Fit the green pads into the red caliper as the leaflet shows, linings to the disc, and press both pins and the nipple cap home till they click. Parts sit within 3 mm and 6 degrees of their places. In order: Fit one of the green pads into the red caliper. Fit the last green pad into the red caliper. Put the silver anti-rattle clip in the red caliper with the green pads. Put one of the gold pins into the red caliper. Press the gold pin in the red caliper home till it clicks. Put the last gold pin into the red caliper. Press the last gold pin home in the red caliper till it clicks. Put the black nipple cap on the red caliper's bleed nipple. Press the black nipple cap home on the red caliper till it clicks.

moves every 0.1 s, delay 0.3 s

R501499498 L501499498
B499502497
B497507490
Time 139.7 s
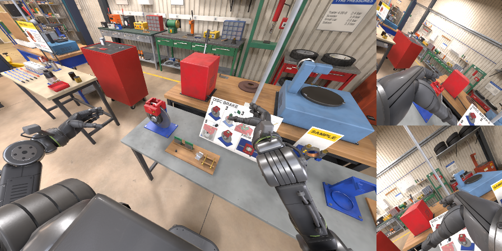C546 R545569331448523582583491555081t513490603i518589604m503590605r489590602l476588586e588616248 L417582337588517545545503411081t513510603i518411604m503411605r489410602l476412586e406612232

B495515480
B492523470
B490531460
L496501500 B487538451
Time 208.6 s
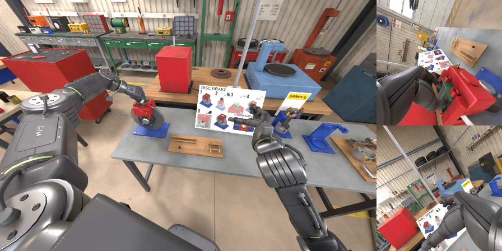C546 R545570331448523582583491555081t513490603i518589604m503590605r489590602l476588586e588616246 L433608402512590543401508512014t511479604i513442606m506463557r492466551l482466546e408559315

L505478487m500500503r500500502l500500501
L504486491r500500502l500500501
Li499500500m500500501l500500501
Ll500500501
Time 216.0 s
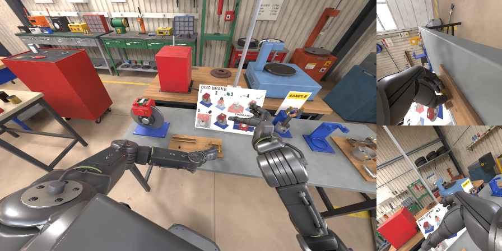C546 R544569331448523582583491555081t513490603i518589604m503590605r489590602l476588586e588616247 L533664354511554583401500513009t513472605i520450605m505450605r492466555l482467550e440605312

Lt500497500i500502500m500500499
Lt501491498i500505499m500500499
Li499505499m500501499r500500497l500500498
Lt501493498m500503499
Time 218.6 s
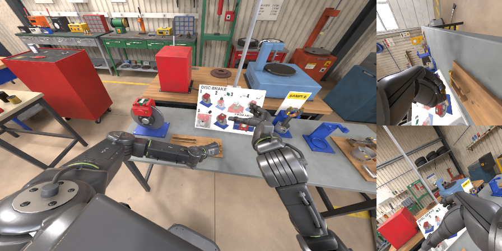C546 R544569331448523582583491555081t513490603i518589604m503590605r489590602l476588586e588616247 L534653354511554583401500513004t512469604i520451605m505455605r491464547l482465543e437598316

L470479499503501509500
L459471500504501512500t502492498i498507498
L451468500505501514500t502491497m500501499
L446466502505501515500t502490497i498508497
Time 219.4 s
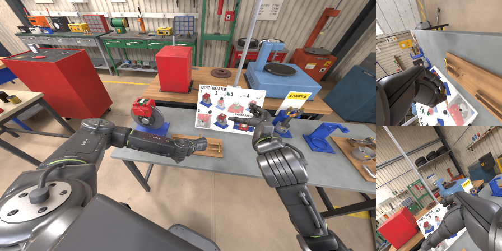C546 R545569331448523582583491555081t513490603i518589604m503590605r489590602l476588586e588616247 L510638354501549587404476514004t512469604i520451605m505455604r491464547l482465543e419581318

L440476509504500512500
L439478510503500512500
L439478511503500511500t504489496m500501500
L438478511503500511500
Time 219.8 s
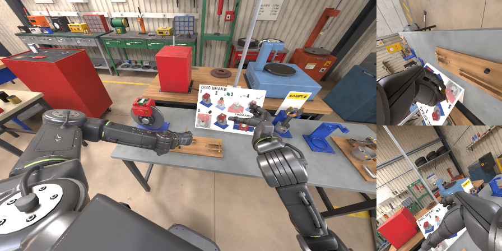C546 R545569331448523582583491555081t513490603i518589604m503590605r489590602l476588586e588616247 L490629357494545589409461513003t512469604i521451605m505456604r491464547l482465543e405569312

L439478511504500511500
L439478511504501511500
L439478511504501511500i497510496
L439478511504500511500
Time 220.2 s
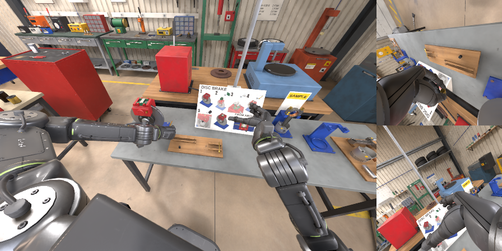C546 R545569331448523582583491555081t513490603i518589604m503590605r489590602l476588586e588616247 L469621361489541591415449512002t512468604i521451606m505456604r491464547l482465543e392562299

L440479511504500511500
L446481513503500510500t504491497i498509497m500499500
L454483515503500508500t504493497i498508497
L470488516502500506500
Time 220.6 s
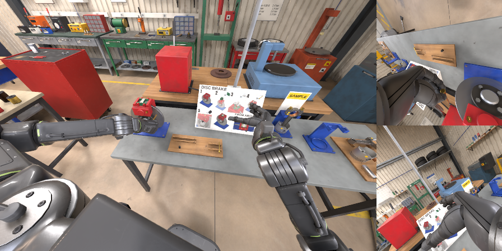C546 R545569331448523582583491555081t513490603i518589604m503590605r489590602l476588586e588616247 L448614365485535592422438511002t512469604i520451605m505456604r491464547l482465543e384558284

L485492515t503492498
L495496511
hold
hold
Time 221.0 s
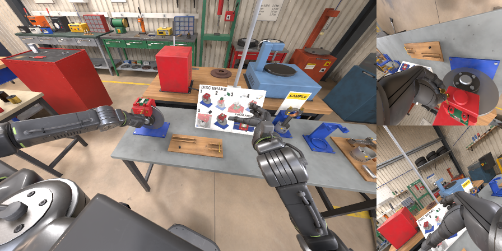C546 R545569331448523582583491555081t513490603i518589604m503590605r489590602l476588586e588616247 L435610370483532593427432510004t513470604i520451605m505455604r491464547l482465543e382556279

L501499498
hold
hold
L501500500502498500500
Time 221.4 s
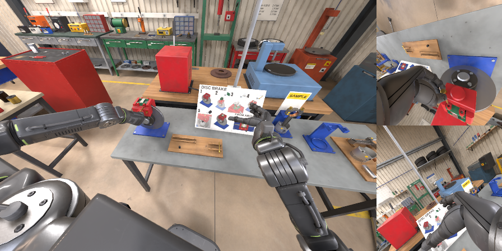C546 R545569331448523582583491555081t513490603i518589604m503590605r489590602l476588586e588616247 L435609372482532593427432509004t513470605i520451605m505455604r491464547l482465543e382556280

L502501501504497499500
L502501502505496499500
L503500503505497499500
L502499504
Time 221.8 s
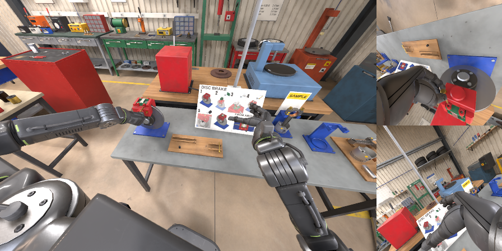C546 R545569331448523582583491555081t513490603i518589604m503590605r489590602l476588586e588616247 L435610372481530593427432507004t513470605i520451605m505455604r491464547l482465543e382556280

L502499506502499500500
L501499507
L502499508
L502499508
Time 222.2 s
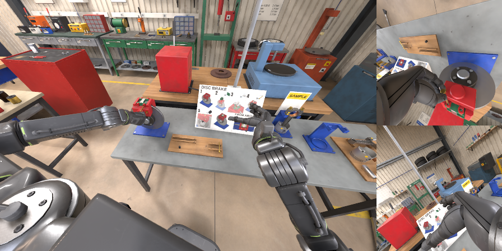C546 R545569331448523582583491555081t513490603i518589604m503590605r489590602l476588586e588616247 L435610374478526594426432502004t513470605i520451605m505455604r491464547l482465543e383557282

L502499508
L502499509
L502499509
L502499508
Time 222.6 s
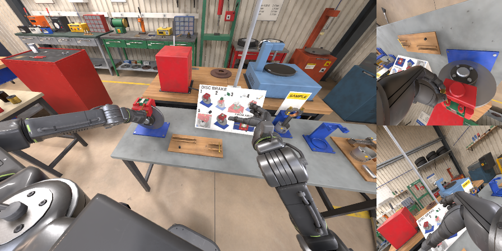C546 R545569331448523582583491555081t513490603i518589604m503590605r489590602l476588586e588616247 L436610377478526594426432502004t513470605i520451605m505455604r491464547l482465543e384557284

L501498507
hold
hold
L501499500t502490497
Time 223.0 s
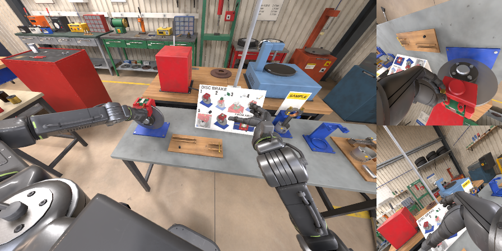C546 R545569331448523582583491555081t513490603i518589604m503590605r489590602l476588586e588616247 L436610381478526594426432502004t513470605i520451605m505455604r491464547l482465543e385558287

Lt502489496
Lt503488496i498509497
Lt503488495
Lt501494498i499505498
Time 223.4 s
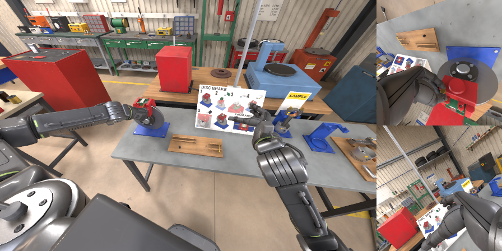C546 R545569331448523582583491555081t513490603i518589604m503590605r489590602l476588586e588616247 L436610381478526594426432502003t512469605i520451605m505455604r491464547l482465543e385558288

Lt500501500i500501500
Lt500502501i500499500m500499500
Lt500502500i500499500m500498500
Lt500502500i500498500m500497500
Lt500503500i500497500m500497500
Lt500506500i500494500m500492501r500500501l500501503
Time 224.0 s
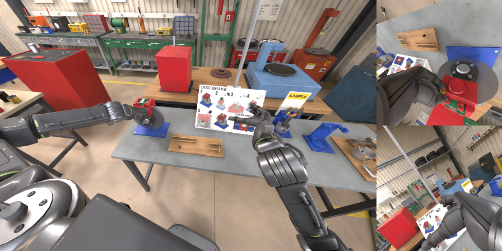C546 R545569331448523582583491555081t513490603i518589604m503590605r489590602l476588586e588616247 L436610381478526594426432502007t512471605i520449606m505454604r491464547l482465543e385558287

Lm500492501r500502505
Lt501504500i500497500l500502505
Lr500501503
Lr500500502l500500502
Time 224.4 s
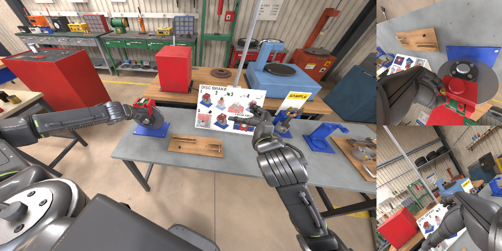C546 R545569331448523582583491555081t513490603i518589604m503590605r489590602l476588586e588616247 L436610381478526594426432502018t512476605i520444606m505447605r491465549l482466545e385558287

Lr500500502l501500501
L500499496l501500501
L499499492r500500502l501500501
L498499488499499499500r500500502l500500501
L497498487496498498500l500500501
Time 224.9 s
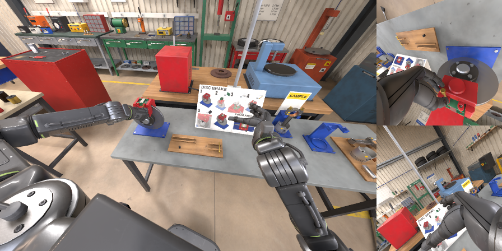C546 R545569331448523582583491555081t513490603i518589604m503590605r489590602l476588586e588616247 L436610381478526594426432502021t513478605i520443606m505444605r491466554l482467548e385558287

L496497489491496496500
L495497493487495493500
L494497495484494491500
L493496497483493491500
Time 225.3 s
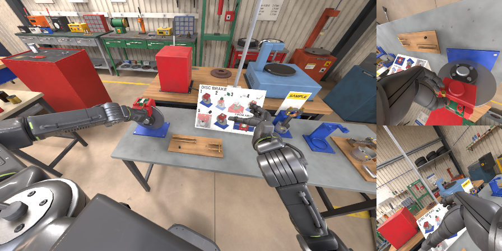C546 R545569331448523582583491555081t513490603i518589604m503590605r489590602l476588586e588616247 L435610377477530592425434503021t513478605i520443606m505444605r491466555l482467550e384557285

L493496498482493491500
L494495498482493491500
L495496498484494492500
L497497498488495494500
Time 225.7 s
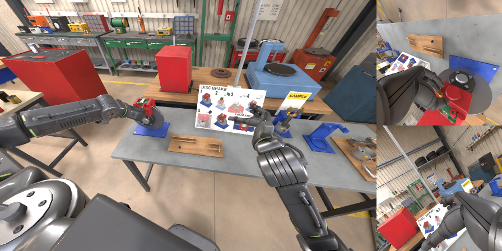C546 R545569331448523582583491555081t513490603i518589604m503590605r489590602l476588586e588616247 L432610376474550583418443508021t513478605i520443606m505444605r491466555l482467550e384557285

L498498498493497496500
L500498498496498498500
hold
hold
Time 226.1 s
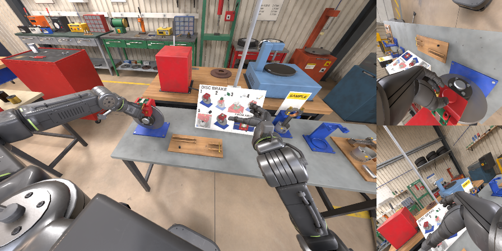C546 R545569331448523582583491555081t513490603i518589604m503590605r489590602l476588586e588616247 L431609375474564572413452512021t513478605i520443606m505444605r491466555l482467550e385557286

L500499499
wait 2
L501499501
L501499505
L502499508
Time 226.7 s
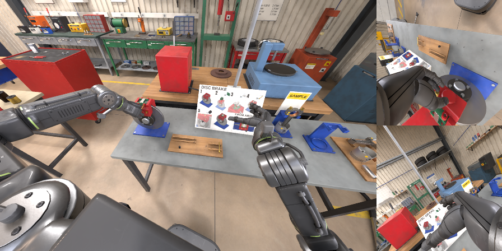C546 R545569331448523582583491555081t513490603i518589604m503590605r489590602l476588586e588616247 L431609375474566571413453512021t513478605i520443606m505444605r491466555l482467550e385557287

L502499509
L502499509
L503499511m500498501
L503499511501500500500
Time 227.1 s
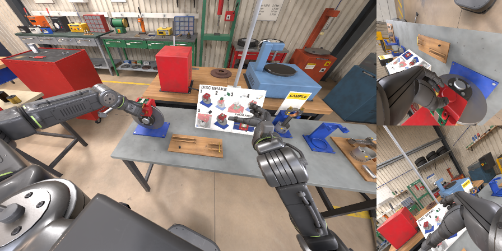C546 R545569331448523582583491555081t513490603i518589604m503590605r489590602l476588586e588616247 L431609378474566571413453512021t513478605i520443606m505445605r491466555l482467550e386557289

L503498512
L503499514m500496502
L503499515
L503499514m499495503
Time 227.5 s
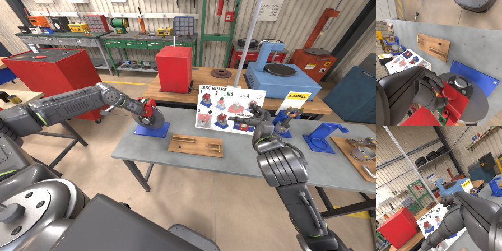C546 R545569331448523582583491555081t513490603i518589604m503590605r489590602l476588586e588616248 L432609381474566571413453512020t513478605i520443606m506446604r491466555l482467550e387557293

L502499511
L502499508
Lm498495503
Lm498495503
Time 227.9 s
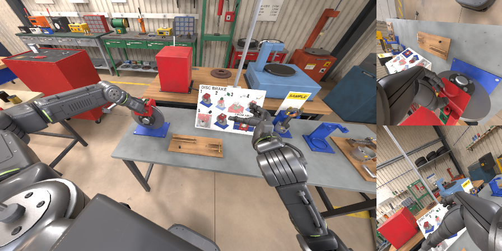C546 R545569331448523582583491555081t513490603i518589604m503590605r489590602l476588586e588616248 L432609385474566571413453512021t513478605i520443606m506445604r491466555l482467550e389558295

hold
Lm498495503
hold
L502499504
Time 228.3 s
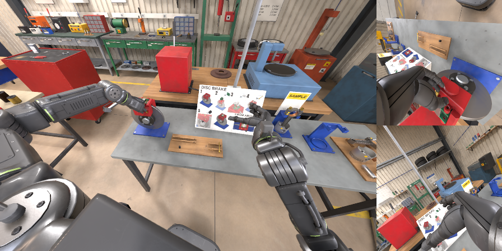C546 R545569331448523582583491555081t513490603i518589604m503590605r489590602l476588586e588616248 L432609385474566571413453512021t513478605i520443606m505445605r491466555l482467550e389558295

L502499505m499494502
L502499507
L502499509
L503499510
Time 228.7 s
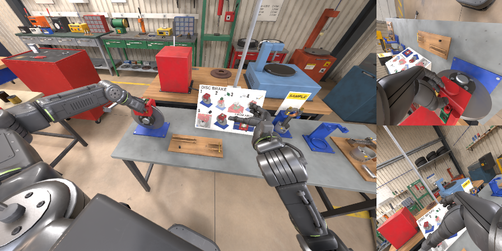C546 R545569331448523582583491555081t513490603i518589604m503590605r489590602l476588586e588616248 L432609386474566571413453512021t513478605i520443606m505445606r491466555l482467550e389558296

L503498511
L503498511
L503499510m499494502
L503499508
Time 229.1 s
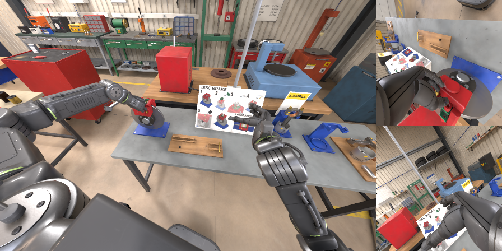C546 R545569331448523582583491555081t513490603i518589604m503590605r489590602l476588586e588616248 L432609388474566571413453512021t513478605i520443606m505444605r491466555l482467550e391558298

hold
hold
hold
L502499501
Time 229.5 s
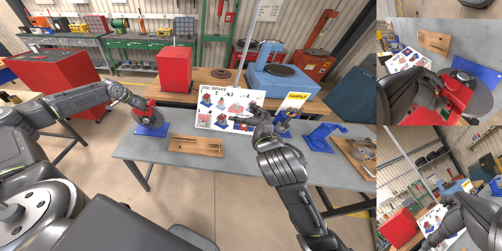C546 R545569332448523582583491555081t513490603i518589604m503590605r489590602l476588586e589616249 L433609389474566571413453513021t513478605i520443606m506444605r491466555l482467550e392558299

L502499494m497494503
L507501480501499499500
L515502468501500498500
L529504461502500496500m501500500
L543504461502501494500m502504499
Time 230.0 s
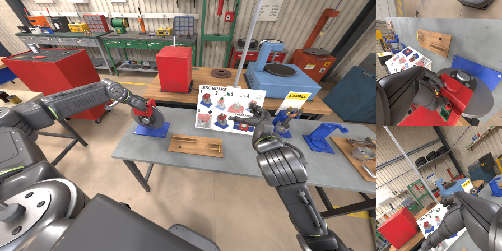C546 R545569331448523582583491555081t513490603i518589604m503590605r489590602l476588586e588616247 L433609386474566571413453512023t513478605i520443606m504440607r491466555l482467550e390558296

L554506464502501493500m502505498
L559508467502501493500
L560511469502501492500
L560513470503501492500
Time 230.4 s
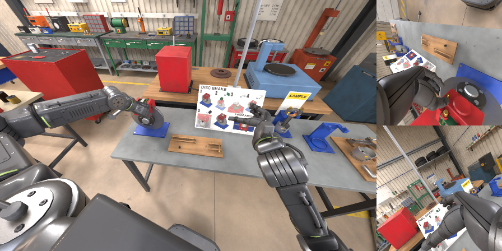C546 R545569331448523582583491555081t513490603i518589604m503590605r489590602l476588586e588616248 L446611374478565573410457511023t513478605i520443606m505442606r491466555l482467550e388558292

L560516472503501492500
L560519474503501492500
L559524477502502492500e526517530
L558527480502502492500
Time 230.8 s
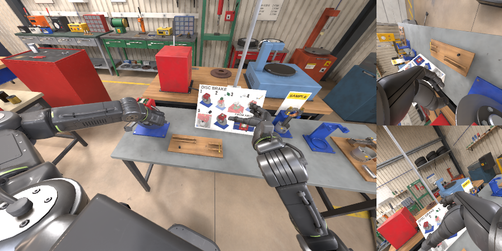C546 R545569331448523582583491555081t513490603i518589604m503590605r489590602l476588586e588616247 L466615365484564575407465510022t513478605i520443606m506443605r491466555l482467550e391561298

L557530482503502492500
L557532483503501492500
L556533483503501491500
L556533484503501491500
